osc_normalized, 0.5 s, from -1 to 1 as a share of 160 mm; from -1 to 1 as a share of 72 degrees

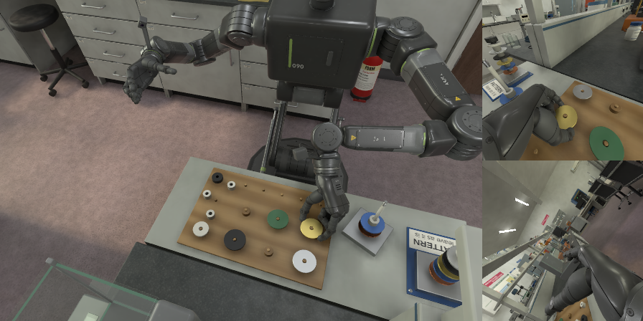R 378 -381 1044, 54 83 15, 83 -55 2, 96, tips 15 -12 123, 21 106 124, 4 106 125, -13 107 122, -28 104 102. L 573 84 827, 41 -31 -86, -63 -77 -2, 31, tips 15 -14 124, 15 -78 125, 6 -44 69, -10 -40 61, -21 -39 55. Base. Camera 925 40 1513, -58 -21 -78, -28 96 -5

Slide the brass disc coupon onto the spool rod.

[0.000, 0.000, 0.000, 0.000, 0.000, 0.000, -1.00, 0.000, 0.000, 0.000, 0.000, 0.000, 0.000, 0.000, 0.000, 0.000, 0.000, 0.000, 0.000, 0.000, 0.000, 0.000, -0.008, 0.040, 0.200, 0.001, 0.002, 0.011, 0.66, 0.000, 0.000, 0.000, 0.000, 0.000, 0.000, 0.000, -0.007, -0.014, 0.000, -0.006, -0.009, -0.002, -0.008, -0.014, 0.000, 0.000, 0.000]
